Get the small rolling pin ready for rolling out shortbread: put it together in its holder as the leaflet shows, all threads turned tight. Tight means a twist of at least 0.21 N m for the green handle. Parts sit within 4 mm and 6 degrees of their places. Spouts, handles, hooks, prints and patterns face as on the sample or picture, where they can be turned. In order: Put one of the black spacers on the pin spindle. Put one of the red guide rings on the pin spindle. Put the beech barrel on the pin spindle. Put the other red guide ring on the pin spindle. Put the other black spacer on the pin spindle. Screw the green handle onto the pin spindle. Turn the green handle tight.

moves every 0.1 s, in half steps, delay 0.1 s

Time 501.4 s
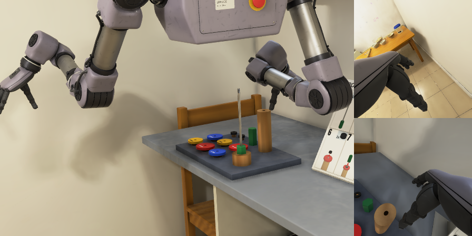C514 R579609730492597522574491566096t515488623i526605624m505606625r484606622l460602603e593583627 L365593701497599514593497537096t515512623i526395624m505394625r484394622l460398603e438572643

hold
R500494500 L500494500
R500480500e500482500 L500480500e500482500
R500464500e500464500 L500464500e500464500
R500456500e500454500 L500454500e500454500
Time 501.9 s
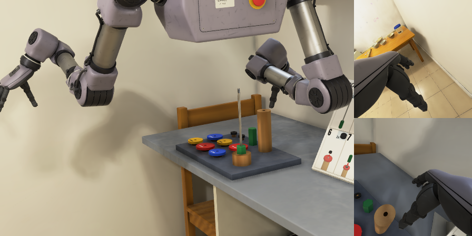C514 R579603730492597522574491566096t515488623i526605624m505606625r484606622l460602603e593579627 L365588701497599514593497537096t515512623i526395624m505394625r484394622l460398603e437569643

R500460500e500458500 L500460500e500458500
R500468500e500460498 L500468500e502462498
R500482500 L500482500
hold
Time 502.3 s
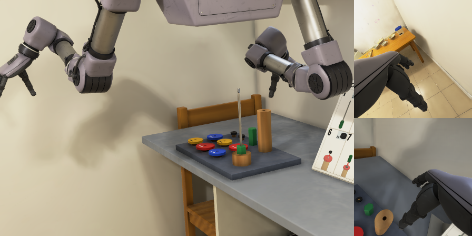C514 R579598730492597522574491566096t515488623i526605624m505606625r484606622l460602603e593571627 L365582701497599514593497538096t515512623i526395624m505394625r484394622l460398603e438561643

hold
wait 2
L500500500
B500501498
B499503494
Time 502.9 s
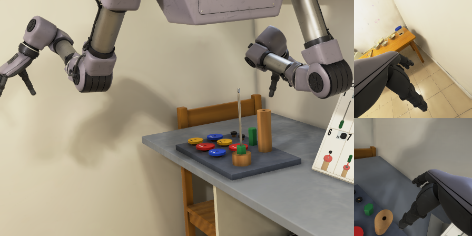C514 R579598730492597522574491566096t515488623i526605624m505606625r484606622l460602603e593572627 L365582701497599514593497537096t515512623i526395624m505394625r484394622l460398603e437562643

B497505488
B496507483
B495509477
B494512473
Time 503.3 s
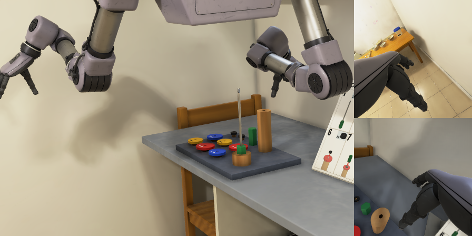C514 R583598724493597523577491563096t515488623i526605624m505606625r484606622l460602603e591572621 L367583706498599514594497533096t515512623i526395624m505394625r484394622l460398603e437562644

B493514467
B492516463
B491518458
B490519454
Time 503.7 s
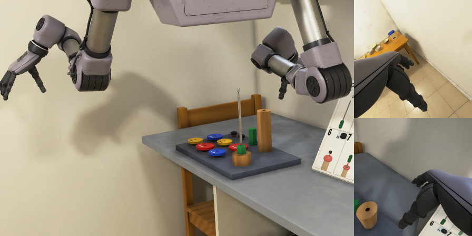C514 R589598712495597523584491554096t515488623i526605624m505606625r484606622l460602603e587572608 L373582716499599514597497523096t515512623i526395624m505394625r484394622l460398603e436562648

B490522449
B489523445
B488525441
B487527438
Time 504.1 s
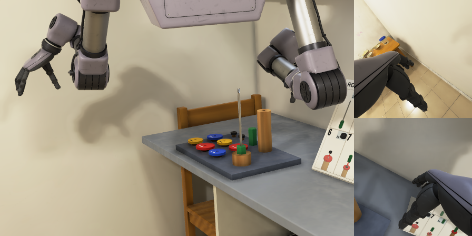C514 R596598694498597524590491542096t515488623i526605624m505606625r484606622l460602603e578572590 L382582729501599514600498509096t515512623i526395624m505394625r484394622l460398603e435561653

B487529435
B487530430
B486531427
B485532424
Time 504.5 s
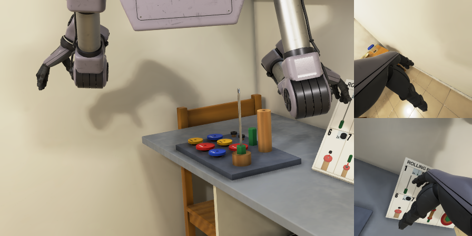C514 R601598665504597524597491521096t515488623i526605624m505606625r484606622l460602603e562572570 L401582747504599513599498487096t515512623i526395624m505394625r484394622l460398603e434561660

B484535420
B484535419
B484536417
B484537415
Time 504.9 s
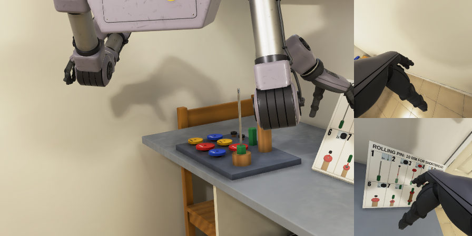C514 R599598638508597523600491500096t515488623i526605624m505606625r484606622l460602603e538572550 L420582759507599512594498466096t515512623i526395624m505394625r484394622l460398603e436561669

B484538414
B483538412
B483538412
B483538411
